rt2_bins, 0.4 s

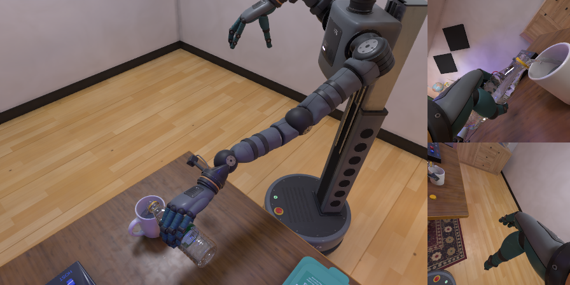R 378 30 353, 0 0 -100, 100 0 0, 96, tips 15 -12 123, 21 106 124, 4 106 125, -13 107 122, -28 104 102. L 602 561 110, 23 57 -79, -68 -48 -55, 35, tips 17 -21 123, 21 -71 124, 5 -71 125, -12 -74 122, -28 -77 109. Camera 522 954 769, -2 -74 -67, -100 3 0

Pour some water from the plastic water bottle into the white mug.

0 128 128 128 128 128 128 0 128 128 128 128 128 128 128 128 128 128 128 128 128 128 128 128 128 126 124 122 128 200 128 128 128 128 128 128 128 128 128 128 128 128 128 128 128
